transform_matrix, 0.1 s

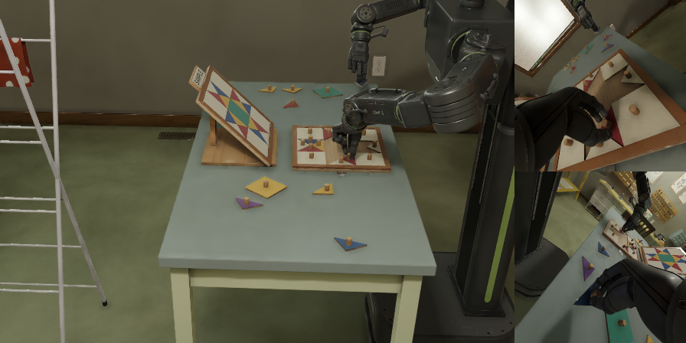R 273 -342 59, 0 -1 -100, 14 99 0, 7, tips 13 30 104, 20 49 105, 5 50 105, -8 34 53, -18 33 48. L 353 159 33, 0 -1 -100, -22 98 -1, 19, tips 12 -23 105, 20 -55 105, 5 -54 105, -8 -33 54, -18 -34 48. Base. Camera 540 1665 797, 3 -88 -48, -100 -4 0
right matrix: -0.990 0.141 0.001 0.273 0.141 0.990 -0.005 -0.342 -0.002 -0.005 -1.000 0.059; gripper: 0.007; thumb: 0.013 0.030 0.104; index: 0.020 0.049 0.105; middle: 0.005 0.050 0.105; ring: -0.008 0.034 0.053; little: -0.018 0.033 0.048
left matrix: -0.977 -0.215 -0.003 0.353 -0.215 0.977 -0.006 0.159 0.005 -0.005 -1.000 0.033; gripper: 0.019; thumb: 0.012 -0.023 0.105; index: 0.020 -0.055 0.105; middle: 0.005 -0.054 0.105; ring: -0.008 -0.033 0.054; little: -0.018 -0.034 0.048
base: 0.000 0.000 0.000

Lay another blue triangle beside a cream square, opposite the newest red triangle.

right matrix: -0.997 0.075 0.001 0.288 0.075 0.997 0.000 -0.274 -0.001 0.000 -1.000 0.061; gripper: 0.004; thumb: 0.013 0.032 0.103; middle: 0.005 0.049 0.105; ring: -0.008 0.034 0.054; little: -0.018 0.034 0.048
left matrix: -0.966 -0.258 -0.004 0.357 -0.258 0.966 -0.006 0.167 0.006 -0.005 -1.000 0.053; gripper: 0.025; thumb: 0.012 -0.020 0.105; index: 0.020 -0.058 0.105; middle: 0.005 -0.058 0.105; ring: -0.008 -0.034 0.055; little: -0.018 -0.034 0.049
